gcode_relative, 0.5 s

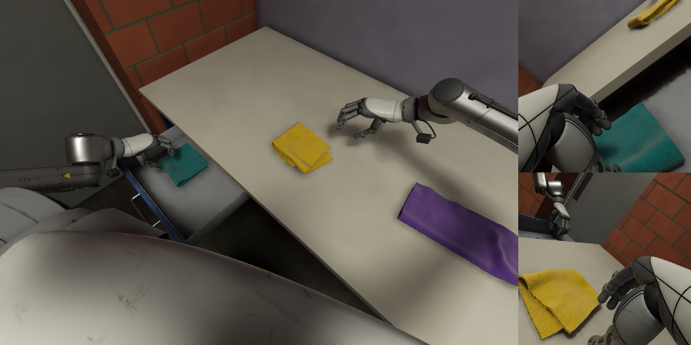R 657 -59 928, 4 35 -94, 8 93 35, 45, tips 14 20 134, 25 81 135, 6 81 135, -12 82 131. L 405 513 802, 19 -8 -98, -90 39 -21, 48, tips 13 -19 134, 25 -83 135, 7 -83 135, -12 -83 131. Base. Head 22 58. Camera 119 28 1431, 49 20 -85, 37 -93 0

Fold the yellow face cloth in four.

T1 G91 G1 X-5.0 Y20.1 Z-44.4 A1.8 B-0.2 C7.0 S44.7
T2 G91 G1 X8.9 Y-19.1 Z66.0 A-0.7 B-1.4 C-5.1 S49.0
T2 M100 (thumb) 0.2 1.1 0.0
